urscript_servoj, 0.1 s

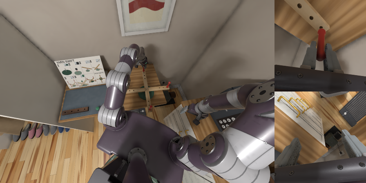R joints 10 2 31 127 3 19 -13, 325 -229 244, -1 1 -100, 0 100 1, 94. L joints 9 56 20 52 16 38 -43, 666 246 175, 26 -12 -96, 39 92 -1, 21. Torso joints 819. Base. Camera 36 28 879, 43 20 -88, 42 -91 -1
servoj([0.1768, 0.0304, 0.5440, 2.2251, 0.0457, 0.3315, -0.2218]) # right
rq_move(0) # right
servoj([0.1606, 0.9770, 0.3451, 0.9038, 0.2707, 0.6704, -0.7545]) # left
rq_move(199) # left
set_torso([0.819])
set_base([0.000, 0.000, 0.0000])

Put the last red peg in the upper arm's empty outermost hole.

servoj([0.1524, 0.9858, 0.3482, 0.9004, 0.2640, 0.6533, -0.7436]) # left
rq_move(255) # left
set_base([0.000, 0.000, -0.0004])
